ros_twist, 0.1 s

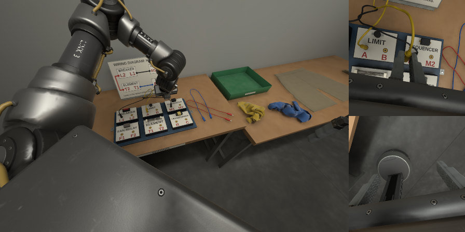R 436 -303 340, 0 0 -100, 0 -100 0, 110. L 539 322 177, 40 35 -85, 65 -76 -1, 11. Base. Head 28 53. Camera 116 35 641, 54 29 -79, 47 -88 0

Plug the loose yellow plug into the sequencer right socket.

right_twist: {linear: {x: 0.000, y: 0.000, z: 0.000}, angular: {x: 0.00, y: 0.00, z: 0.00}}
right_gripper: {position: 0.110}
left_twist: {linear: {x: 0.179, y: -0.141, z: -0.069}, angular: {x: 0.46, y: -0.52, z: 0.45}}
left_gripper: {position: 0.000}
cmd_vel: {linear: {x: 0.000, y: 0.000}, angular: {z: 0.00}}
head: {pan: 0.00, tilt: 0.00}
